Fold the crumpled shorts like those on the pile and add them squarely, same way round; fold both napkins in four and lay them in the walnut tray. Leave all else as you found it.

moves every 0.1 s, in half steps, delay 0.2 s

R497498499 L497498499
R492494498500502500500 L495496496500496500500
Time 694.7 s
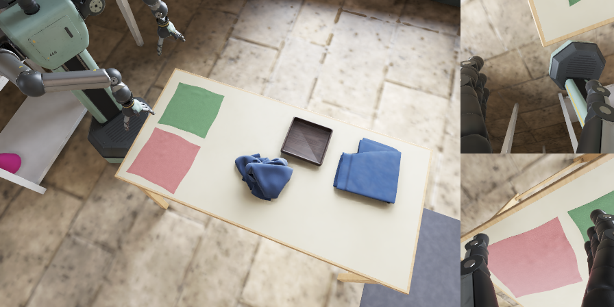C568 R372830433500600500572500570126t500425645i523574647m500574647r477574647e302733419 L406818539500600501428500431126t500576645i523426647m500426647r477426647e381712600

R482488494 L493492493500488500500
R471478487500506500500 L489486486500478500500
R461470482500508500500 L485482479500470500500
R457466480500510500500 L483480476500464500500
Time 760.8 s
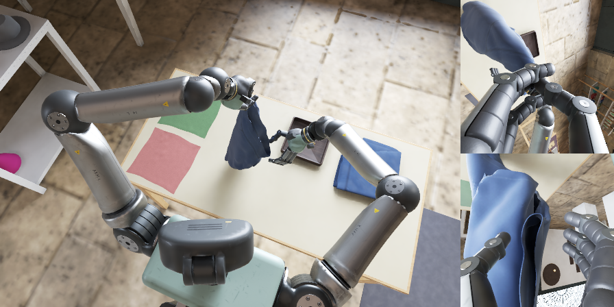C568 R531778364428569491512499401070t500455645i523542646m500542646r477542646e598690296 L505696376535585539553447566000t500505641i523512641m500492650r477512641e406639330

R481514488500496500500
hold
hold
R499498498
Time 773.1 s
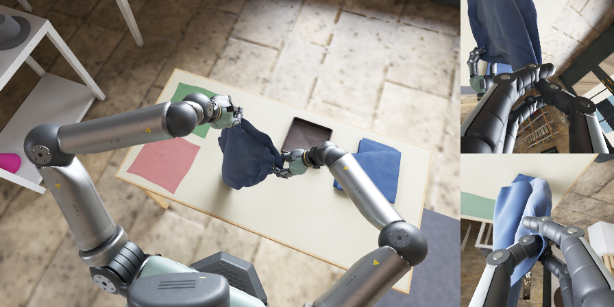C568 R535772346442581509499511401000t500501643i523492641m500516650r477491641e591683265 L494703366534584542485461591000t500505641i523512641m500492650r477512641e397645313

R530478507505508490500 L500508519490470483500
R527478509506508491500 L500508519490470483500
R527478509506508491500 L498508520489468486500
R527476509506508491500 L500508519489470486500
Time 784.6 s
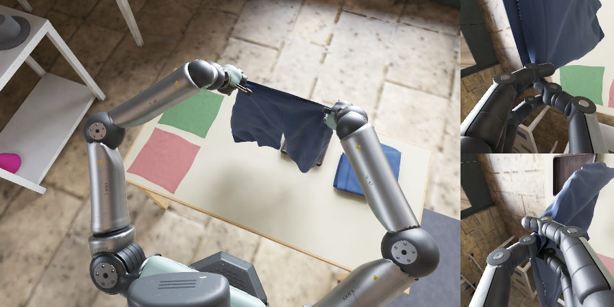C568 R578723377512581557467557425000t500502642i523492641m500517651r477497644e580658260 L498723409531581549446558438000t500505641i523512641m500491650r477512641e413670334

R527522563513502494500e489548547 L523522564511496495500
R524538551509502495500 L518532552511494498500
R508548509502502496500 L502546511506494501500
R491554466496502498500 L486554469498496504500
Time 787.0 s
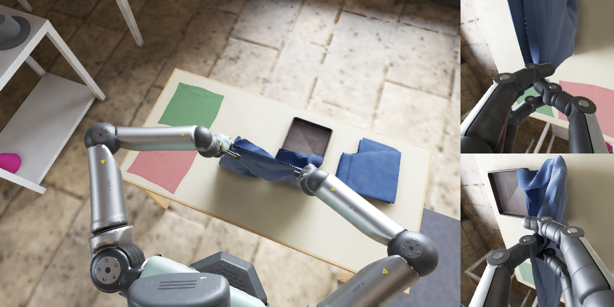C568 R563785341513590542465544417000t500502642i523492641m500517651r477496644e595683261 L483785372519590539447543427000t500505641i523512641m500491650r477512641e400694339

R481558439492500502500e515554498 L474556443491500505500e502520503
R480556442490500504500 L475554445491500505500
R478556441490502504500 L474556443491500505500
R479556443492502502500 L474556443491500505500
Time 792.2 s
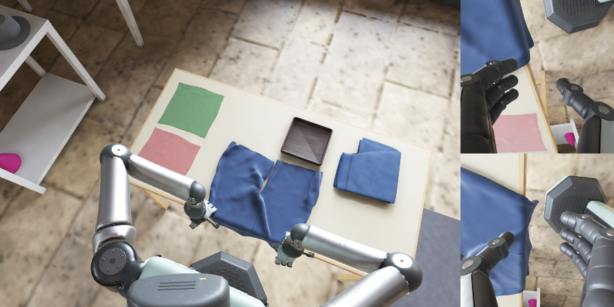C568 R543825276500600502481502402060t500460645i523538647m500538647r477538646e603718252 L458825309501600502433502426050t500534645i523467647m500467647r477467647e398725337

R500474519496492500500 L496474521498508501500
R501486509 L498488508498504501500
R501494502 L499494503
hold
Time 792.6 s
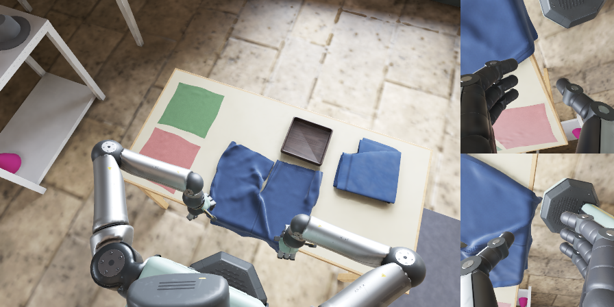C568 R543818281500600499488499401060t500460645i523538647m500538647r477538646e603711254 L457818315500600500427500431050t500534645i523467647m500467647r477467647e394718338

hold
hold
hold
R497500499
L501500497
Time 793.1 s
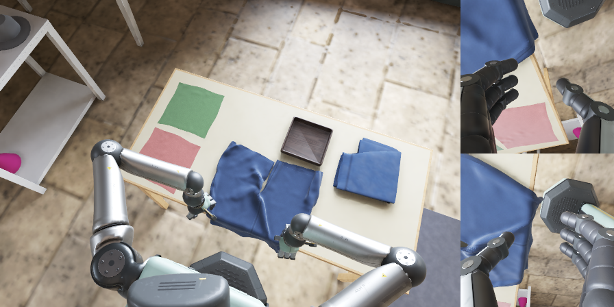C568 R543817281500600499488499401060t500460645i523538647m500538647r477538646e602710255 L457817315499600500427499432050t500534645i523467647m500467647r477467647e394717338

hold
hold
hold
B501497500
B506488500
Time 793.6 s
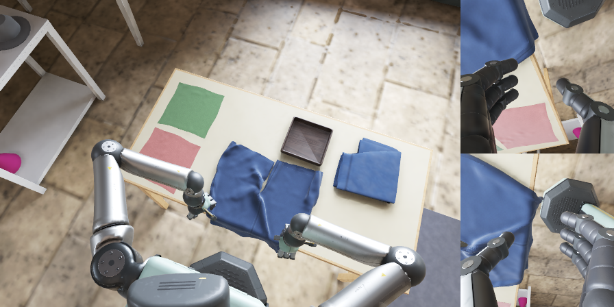C568 R543818281500600499488499401060t500460645i523538647m500538647r477538646e602710255 L457818315499600500427499432050t500534645i523467647m500467647r477467647e394718338

B514476501
B522464501
B527455501
B529451501
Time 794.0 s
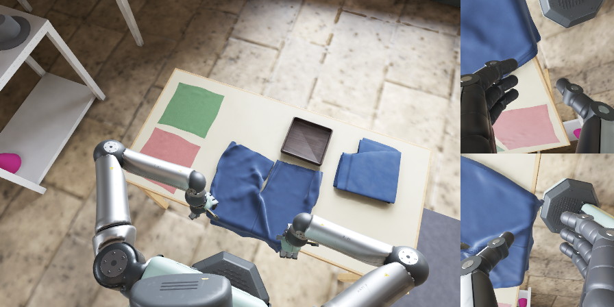C568 R547817281500600499488499401060t500460645i523538647m500538647r477538646e608710256 L461818316500600500427500432050t500534645i523467647m500467647r477467647e400718338

B529450501
B528452501
B523460501
B517470501
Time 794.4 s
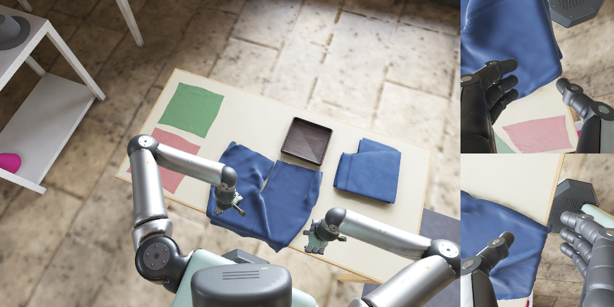C568 R574818286499600499488499401060t500460645i523538647m500538647r477538646e632711260 L487818320499600499427499432050t500534645i523467647m500467647r477467647e424718342

B510482501
hold
hold
hold
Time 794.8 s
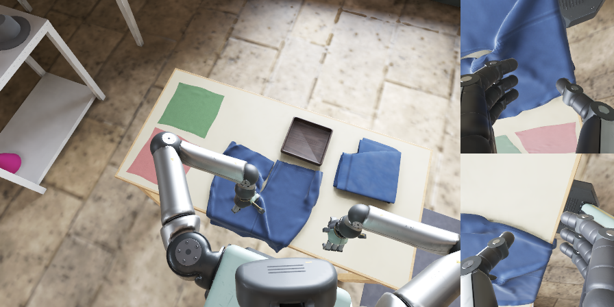C568 R589818288499600499489499401060t500460645i523538647m500538647r477538646e648710263 L503818322499600500427499431050t500534645i523467647m500467647r477467647e439718344

hold
hold
hold
hold
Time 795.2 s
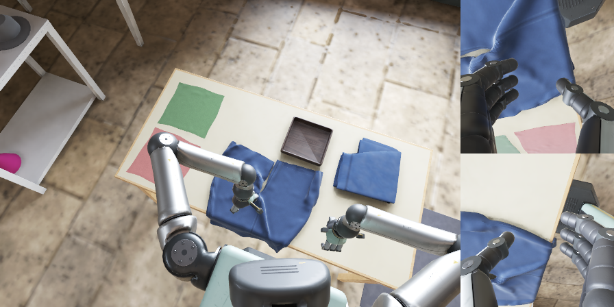C568 R587817288500600499489499401060t500460645i523538647m500538647r477538646e648710262 L501818321499600500427499431050t500534645i523467647m500467647r477467647e439718344

hold
hold
hold
R500494512500492500500t500502500i500498500m500497500r500498500 L495494515500506500500t500498500i500502500m500502500r500502500
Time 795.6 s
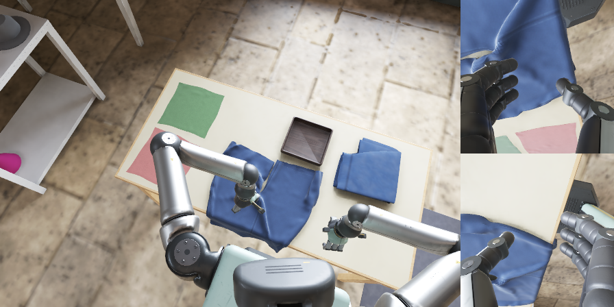C568 R589818288499600499489499401060t500460645i523538647m500538647r477538646e648710262 L502818322499600499427499431050t500534645i523467647m500467647r477467647e439718344

R503490528500484500500t500505500i500495500m500495500r500495500 L492490533500514500500t500497500
R503484547500476500500t500501500i500499500m500499500r500499500 L488484552500522500500t500499500
R502480557500470500500t500507499i500497500m500497499r500497500 L483480564500526500500t500497500i500502500m500502500r500502500
R501476563500466500500t500501500m500498500r500499500 L483478572502528499500t500499500i500501500m500501500r500501500
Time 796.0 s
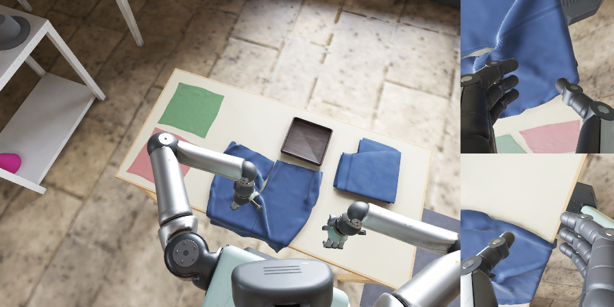C568 R589817291500600499495499400057t500461645i523536647m500536647r477536646e647709264 L501817325499600500424499435048t500533645i523468647m500468647r477468647e437716343

R503478562500466500500t500504500m500498500r500498500 L482478570502530499500
R506478562502466499500t500510498i500494499m500494499r500494499 L482476574500530500500t500501500
R506476562502466499500t500502500i500499500m500499500r500499500 L483476572500530500500e494476499
R504478561500466500500t500498500m500501500 L485478570502530499500e498478501
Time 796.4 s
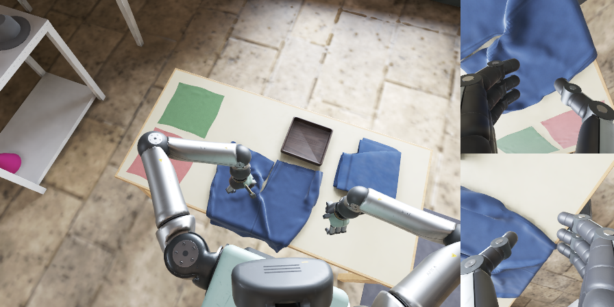C568 R590812305500600499519499402051t500465645i523534647m500534647r477535647e644706269 L498812340500600500412500453045t500532645i523469647m500469647r477469647e431712341

R506478562500466500500 L483478572502530499500e497480499
R506478562500468500500e473478528 L483478572500530500500
R504476561500466500500e468476532 L483476572501530502500
R506476562503466501500 L483476572503530501500
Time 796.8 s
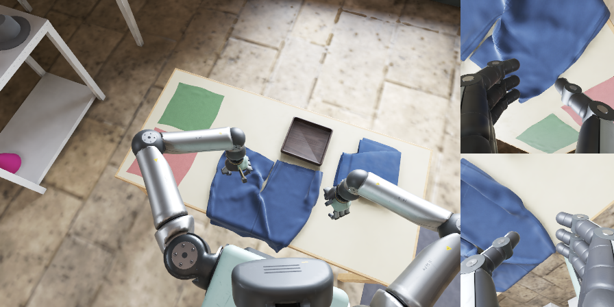C568 R591808319500600499544499410048t500467644i523532647m500532646r477533646e639702275 L494808357500600500403500474046t500533645i523469647m500469647r477469647e429707341

R506478562503466501500 L485478570502528499500
R504480561500466500500 L484478569500528500500
R504478561500466500500 L485476570500530500500
R504478561502466499500 L483478572503530501500
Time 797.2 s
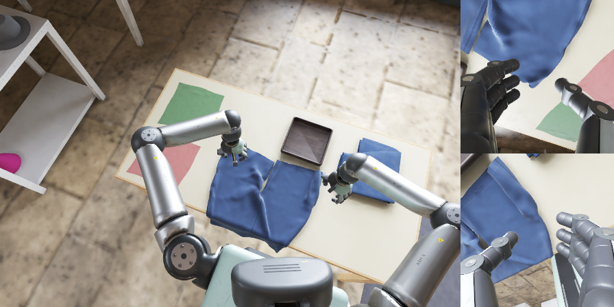C568 R592803333500600499566500425050t500466644i523533647m500533646r477533646e632697281 L490803373500600500400500496046t500533645i523469647m500469647r477469647e430703341

R506476560502468499500 L482478570503530501500
R507476561502468499500 L485476570500530500500
R506478560500468500500 L485476568500528500500
R505482546500474500500 L488482552503522501500
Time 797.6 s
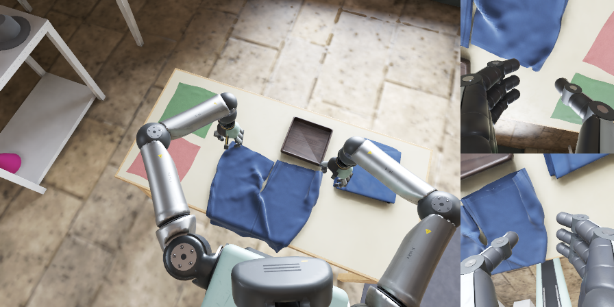C568 R593799348500600499583500444050t500466644i523533647m500533646r477533646e623694287 L486799390500600500402500519046t500533645i523469647m500469647r477469647e435701343

R503486531503480501500 L493486537503516501500
R501492513 L496490517501510502500
R503496501
R502498496500500500500
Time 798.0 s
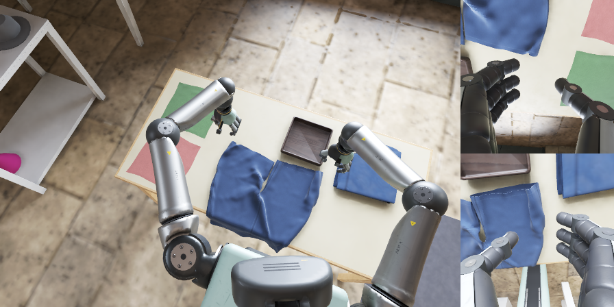C568 R594795359500600500592500462050t500466644i523533647m500533646r477533646e615692293 L484796403501600499406501535046t500533645i523469647m500469647r477469647e443699345

L502498496502500499500
L501498497
hold
hold
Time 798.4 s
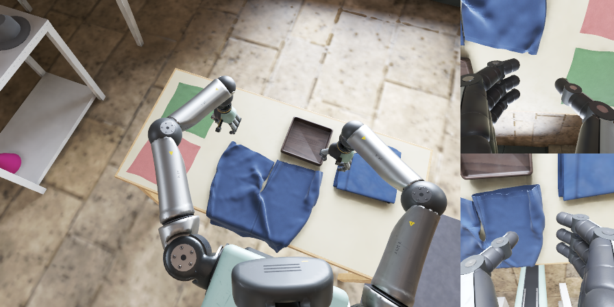C568 R594795360500600500593500463050t500466644i523533647m500533646r477533646e614692293 L484795403500600500407500537046t500533645i523469647m500469647r477469647e443699345

hold
R503498493 L504496495
R505498492 L504496495
R504498495
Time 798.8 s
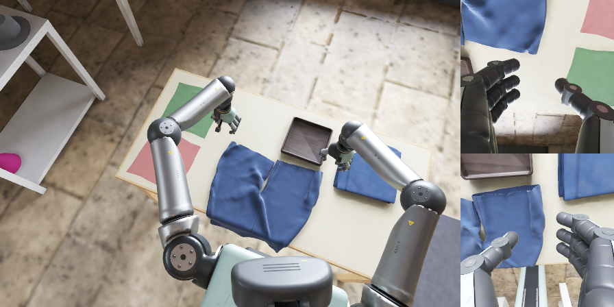C568 R594795360500600500593500463050t500466644i523533647m500533646r477533646e614692293 L483795403500600500407500537046t500533645i523469647m500469647r477469647e443699345

hold
hold
hold
R501502494 L501500494
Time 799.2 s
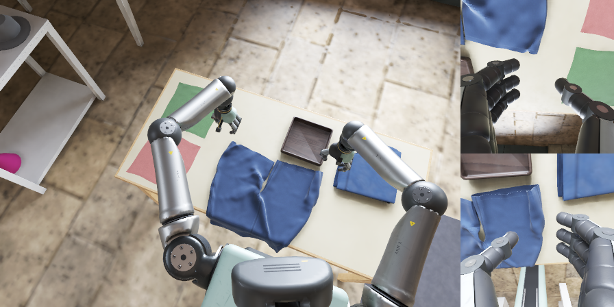C568 R594795360500600500593500463050t500466644i523533647m500533646r477533646e615692293 L484795403500600500407500537046t500533645i523469647m500469647r477469647e443699345

R501510494e491512505 L501510494e514510503
R502524496e491526505 L501524497e514524503
R501538497e491540505 L501536497e514538503
R501546497e491550505 L502546496e514546503
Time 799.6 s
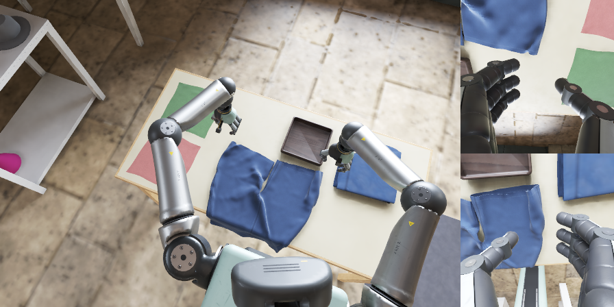C568 R594797359500600500593500463050t500466644i523533647m500533646r477533646e615693293 L484797403500600500407500537046t500533645i523469647m500469647r477469647e443699345

R501544497e493550504 L502544496e512548504
R501540497e495546503 L501538497e511544503
R501540494e495546503 L500538496e511544503
R501542494e493548504 L501540494e511548503
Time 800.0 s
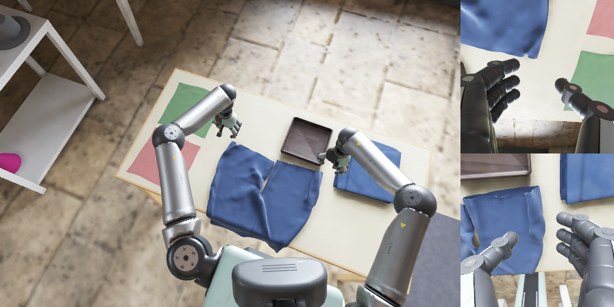C568 R594807360500600500593500463050t500466644i523533647m500533646r477533646e614702293 L484807403500600500407500537046t500533645i523469647m500469647r477469647e444708345

R502540496e493548504 L501540494e511548503
R501542497e493550504 L500542496e511548503
R501542497e493550504 L501542497e511548503
R500540496e495546503 L501538497e511546503
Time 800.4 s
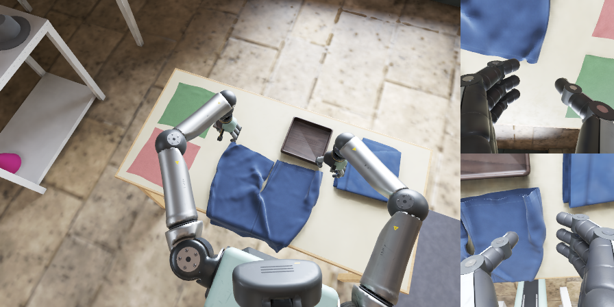C568 R594816359500600500593500463050t500466644i523533647m500533646r477533646e614711293 L484817403500600500407500537046t500533645i523469647m500469647r477469647e444718345

R500530496e495540503 L502528496e511540503
R502516496e495528503 L502516496e510528501
hold
L500498496
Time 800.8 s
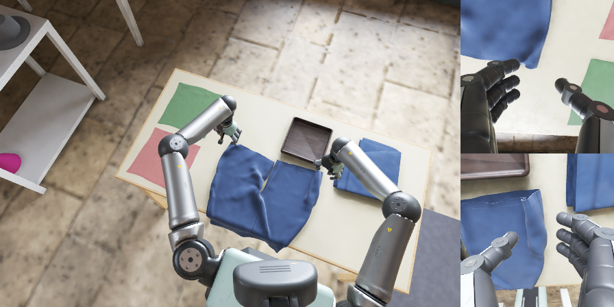C568 R594824360500600500593500463050t500466644i523533647m500533646r477533646e614721293 L484824403500600500407500537046t500533645i523469647m500469647r477469647e444727345

R500500496
hold
hold
R502510499500498500500t500503500i500497500m500497500r500497500 L502510499t500497500i500503500m500503500r500503500
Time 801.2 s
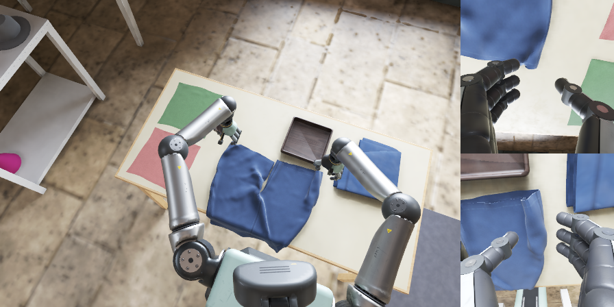C568 R594824359500600500593500463050t500466644i523533647m500533646r477533646e614722293 L484825403500600500407500537046t500533645i523469647m500469647r477469647e443728345

R503522498t500504500i500495500m500495500r500495500 L502522499499502498500i500502500m500502500r500502500
R504536500501498502500t500504500i500496500 L504534500498506497500t500491498i500505499m500505499r500505499
R505544504502496503500t500506499i500497499 L506542501498508497500t500498500i500501500m500501500r500501500
R506550501502494503500t500501500i500499500m500499500r500499500 L505548504497508495500
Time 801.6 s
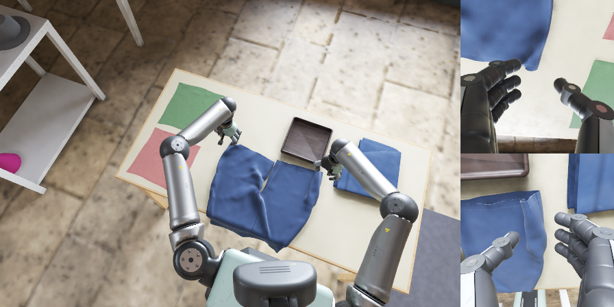C568 R595828360500600500593500464044t500468645i523530647m500530646r477530647e614723293 L484828404501600499408502538042t500531645i523471647m500471647r477471647e444729346

R507550503t500502500i500498500m500498500r500498500 L505550504499508494500t500502501
R507548503501496502500t500500501i500500501m500499500r500499500 L505548504500506496500
R504548502502494503500 L504548502500506496500
R506548501i500501500m500501500 L504548502498508497500
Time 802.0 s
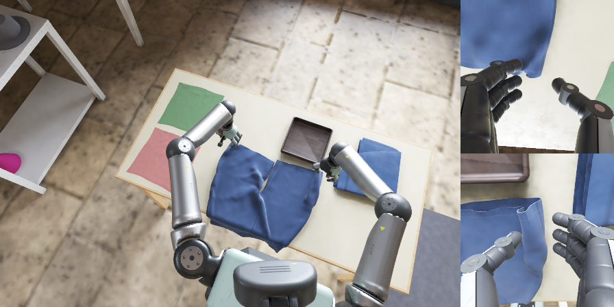C568 R596839361498600500594502467039t500471644i523527646m500528646r477528647e613730295 L485839405505600497410506544039t500529645i523472647m500472647r477472647e448736347

R506546501502496503500 L506546501497508495500
R503538501 L506536501500506496500
R503526501503498501500 L503524501501504497500
R502512499 L501512497
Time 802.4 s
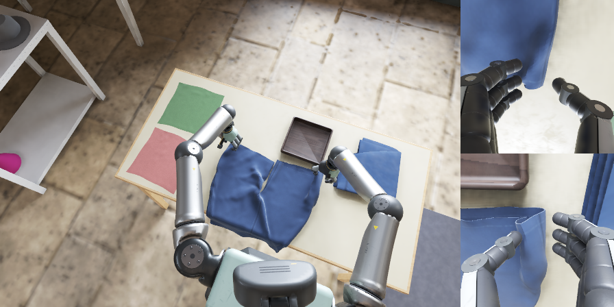C568 R596851362495600501595505471040t500471645i523528647m500528646r477528647e611740296 L486851407508600494413510549039t500529645i523472647m500472647r477472647e454745347

hold
R501498494500500500500 L500496496
hold
hold
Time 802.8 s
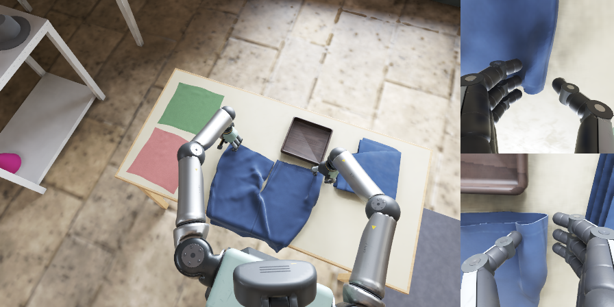C568 R597852363495600502596505471040t500471645i523528647m500528646r477528647e610741296 L486853407509599494414511549039t500529645i523472647m500472647r477472647e455746347

R501500497
R501502497 L501502494
R500504496 L501504494
R500504496 L501504494
R501504497 L500504496
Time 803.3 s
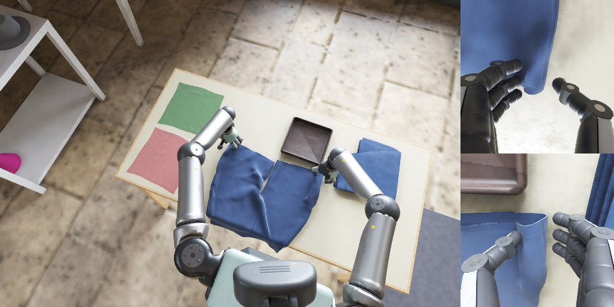C568 R597853363495600502596505471040t500471645i523528647m500528646r477528647e610741296 L487853407509599494414510549039t500529645i523472647m500472647r477472647e455746347

R501504497 L500504496
R500504496 L501504494
R500504496 L501504494
R501504497 L502502496
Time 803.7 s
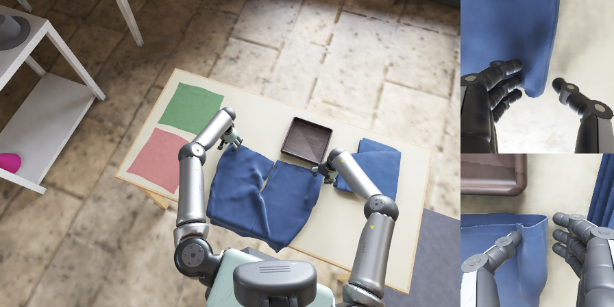C568 R596854363495600502596505471040t500471645i523528647m500528646r477528647e610742296 L487855407509599494414511549039t500529645i523472647m500472647r477472647e456747347

R501504497 L502502496
R501504497 L501504494
R501504494 L501504494
R501506494 L501504494t500501500
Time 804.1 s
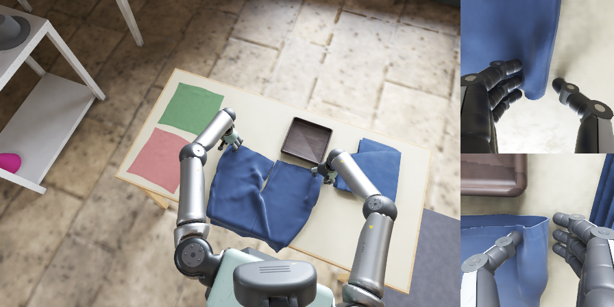C568 R596856363495600502596505471040t500471645i523528647m500528646r477528647e609743296 L487856407509599494414510549039t500529645i523472647m500472647r477472647e457748347

R501506497
R499506498
hold
hold
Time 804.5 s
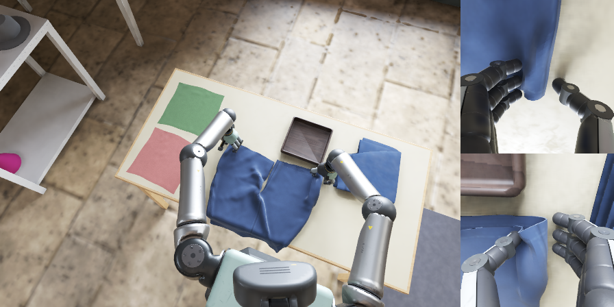C568 R596856363495600502596505471040t500471645i523528647m500528646r477528646e609744297 L487856406509599495414510549039t500529645i523472647m500472647r477472647e457749347

Lt500501501
R501504497r500501501 L501506494
hold
Rt500499500 Lt500502501
Rm500500501
hold
Rt500504500i500497500m500497500r500497500 L501504494t500498501i500503500m500503500r500503500
Rt500505500i500495500m500495500r500495500 Lt500496500i500505500m500505500r500505500
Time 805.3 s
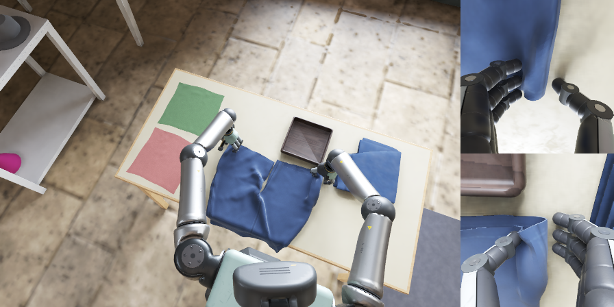C568 R596856363496600501596505471040t500470645i523528646m500528647r477527646e608744297 L487856407508600495413510549039t500529645i523472647m500472647r477472647e457749347

Rt500505500i500495500m500495500 Lt500495500i500505500m500505500r500505500
Rt500505500i500495500m500495500r500495500 L501504494t500495500i500505500m500505500r500505500
Rt500505500i500495500m500495500r500495500 Lt500495500i500505500m500505500r500505500
R500502496t500506500i500495500m500495500 L503502493t500495500i500505500m500505500r500505500
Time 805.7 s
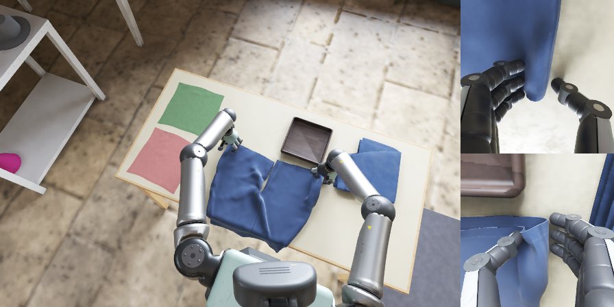C568 R597856363496600501596505471033t500474645i523524647m500524646r477524646e608744297 L486856407508600495413509549033t500527645i523477647m500476647r477477647e457749347

Rt500506500i500495500m500495500r500495500 Lt500495500i500505500m500505500r500505500
Rt500506500i500495500m500495500r500496500 Lt500495500i500505500m500505500r500505500
R502504496t500506500i500495500m500495500r500495500 Lt500495500i500505500m500505500r500505500
Rt500506499i500495500m500495500r500495500 Lt500495500i500505500m500505500r500505500
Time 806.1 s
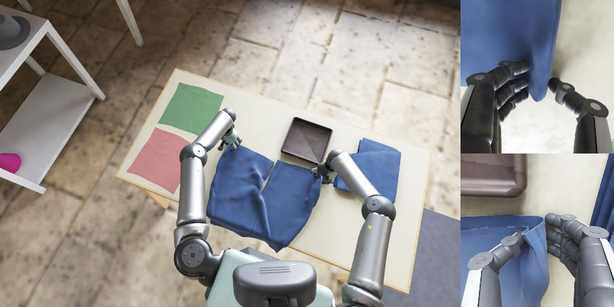C568 R596856363495600502596505471023t500478645i523518647m500519646r477519646e608744297 L487856407508600495414510549023t500523645i523482647m500482647r477482647e457749347

Rt500501499i500495500m500495500r500495500 Lt500495500i500505500m500506500r500506500
Ri500495500m500495500r500495500 L501502494t500495500i500505500m500506500r500506500
Ri500495500m500495500r500495500 Lt500495500i500506500m500506500r500506500
Ri500495500m500495500r500495500 L501504494t500495500i500506500m500506500r500506500
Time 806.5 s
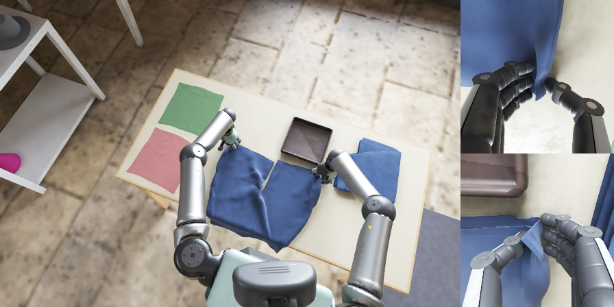C568 R596856363495600502596505471014t500481645i523512647m500513647r477514646e609744297 L487856407509599495414510549012t500518645i523488647m500488647r477488647e457749347

Rt500500501i500495500m500495500r500495500 Lt500495500i500506499m500506499r500506499
Ri500495500m500495500r500495500 Lt500495500i500506499m500507499r500507499
Ri500495500m500495500r500495500 Lt500495500i500506500m500507499r500506499
Ri500494500m500494500r500494500 Lt500499500i500505500m500502499r500505500
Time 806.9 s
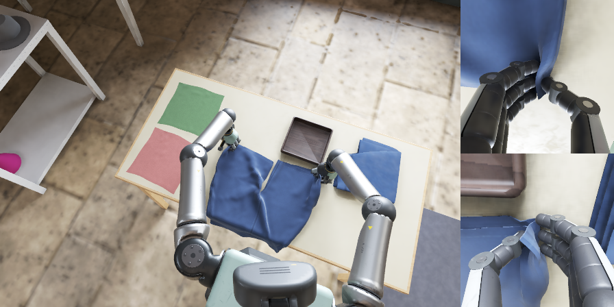C568 R596856363495600502596505471010t500480645i523507647m500508647r477509647e609744297 L487856407509599495414510549003t500514645i523494647m500493647r477494647e457749347

Rm500494500r500494500 L501504494t500491496i500504498m500507497r500504498
Rt500500499r500494499 Lt500481491i500508495m500512494r500509495
Rt500510496i500495497m500494497r500495497 Lt500474486i500512493m500517492r500512493
Rt500520492i500491495m500490494r500491495 Li500510495r500510495
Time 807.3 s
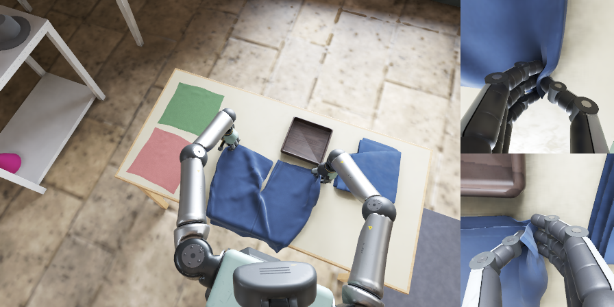C568 R597856363495600502596505471007t500479646i523501647m500504648r477504648e609744297 L487856406509599495414510549001t500512645i523499646m500493648r477499646e457749347

Rt500526488i500488493m500487492r500489493
Ri500491496r500492496 Lt500479488r500502499
L501502494i500504498
Rt500519490i500499499
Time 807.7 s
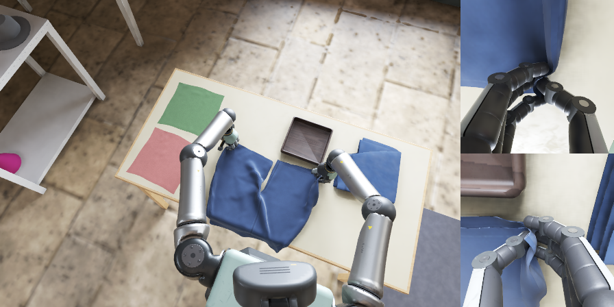C568 R596857363495600502596505471000t500486643i523491642m500504647r477496643e609744297 L487856407509599495414510549000t500508644i523505643m500492648r477510641e457749347

Rm500485494
R501504497
L501504494
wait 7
R501502497
L502502496
R502504496
L501504494
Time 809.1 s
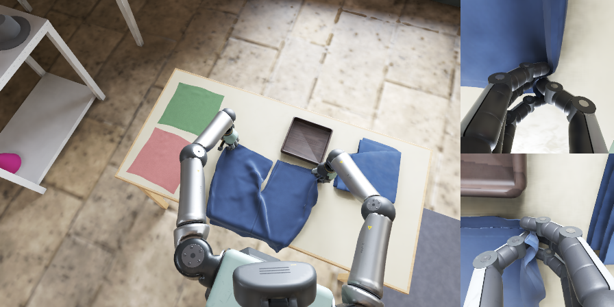C568 R596857363495600502596505471000t500487643i523489640m500505647r477495642e608744297 L487856407509599495414511549000t500508644i523505643m500491648r477510640e457749347

hold
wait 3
R502498496 L500498496
R502492496 L500494496
R502486496m500484493e502504499 L496486498500498500500
